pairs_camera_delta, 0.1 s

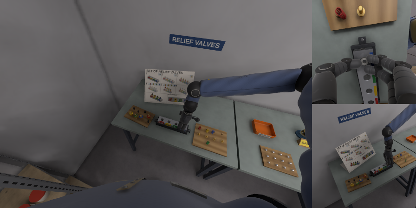R 206 165 879, 0 63 78, -53 66 -53, 8, tips 0 -17 159, 15 15 160, -15 10 160. Base. Camera 830, 0 -64 -77

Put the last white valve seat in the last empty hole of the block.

position x=+0 y=+0 z=+0 grip=-4 thumb thumb_x=+0 thumb_y=+3 thumb_z=-1 index index_x=+0 index_y=-4 index_z=-1 middle middle_x=+0 middle_y=+0 middle_z=+0 | base forward=+0 left=+0 turn_left=+0.0
